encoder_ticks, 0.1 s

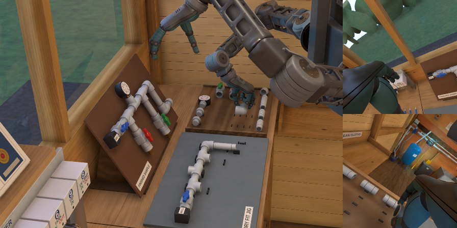R joints 50 81 -71 125 105 -94 -118, 263 -323 112, 0 -1 -100, -95 32 0, 17, tips 15 25 124, 16 69 125, 7 45 63, -10 43 56. L joints 111 34 -70 88 -104 101 -130, 566 143 554, 0 0 -100, -100 0 0, 96, tips 15 12 123, 21 -106 124, 4 -106 125, -13 -107 122. Torso joints 629. Base. Camera 686 1536 1107, -6 -88 -47, -99 10 -5
2613,2965,1238,3474,3244,977,701,17,15,25,124,16,69,125,7,45,63,-10,43,56,3313,2435,1256,3049,868,3194,574,96,15,12,123,21,-106,124,4,-106,125,-13,-107,122,629,0,0,2048

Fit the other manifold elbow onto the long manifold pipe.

2616,2870,1244,3482,3234,981,801,2,16,41,120,18,54,121,7,45,63,-10,43,56,3313,2435,1256,3049,868,3193,574,96,15,12,123,21,-106,124,4,-106,125,-13,-107,122,629,0,0,2048
